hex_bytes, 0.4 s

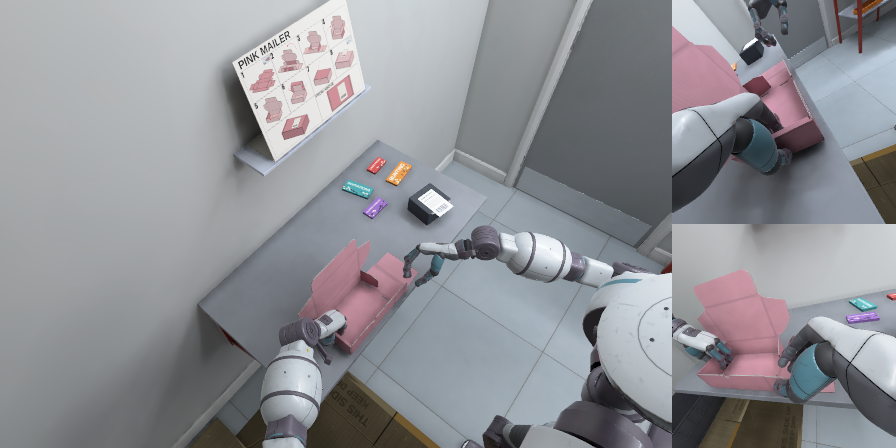R 191 1246 681, -54 67 -51, -71 -2 71, 23, tips 21 36 153, 30 80 155, 6 80 154. L -77 1330 513, -1 100 -2, -58 -2 -82, 4, tips 22 -48 151, 30 -71 153, 6 -74 153. Base. Camera 2212, -4 81 59, 100 5 0

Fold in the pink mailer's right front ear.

6E068DA2874480B8CDBA57FE7D380080182F8007FF83D800800800800800800800FFF800800800800800800800800800800800800
